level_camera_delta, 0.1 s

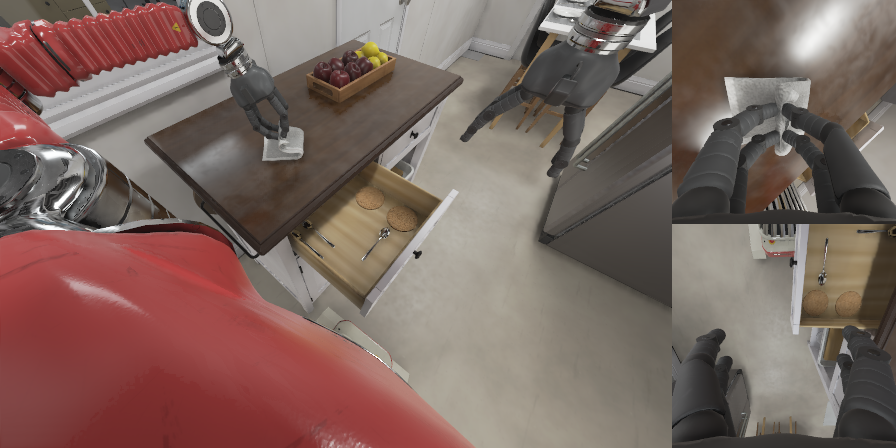R 312 261 331, 0 100 0, -79 0 62, 126, tips 18 -74 147, 18 74 147, -18 74 147, -18 -74 147. L -144 358 521, 34 94 4, 93 -35 9, 0, tips 18 3 147, 18 -13 147, -18 -11 146, -18 6 148. Camera 1322, 0 84 54, 100 0 0

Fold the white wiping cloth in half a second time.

R500500500 L485519500500500497500t500470479i500543471m500540473r500458468
